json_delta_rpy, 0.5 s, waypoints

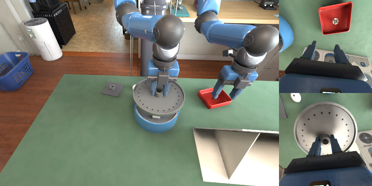R 554 14 147, 0 0 -100, 0 100 0, 33. L 529 273 119, 0 -1 -100, 1 100 -1, 60. Base. Camera 915 -42 524, -68 -3 -73, -5 100 1

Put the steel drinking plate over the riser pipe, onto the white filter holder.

{"right": {"position": {"x": 0.4, "y": 0.1, "z": -8.0}, "rotation": {"roll": 0.0, "pitch": -0.2, "yaw": 0.0}, "grip": 0.00}, "left": {"position": {"x": -0.3, "y": 0.1, "z": 0.2}}}
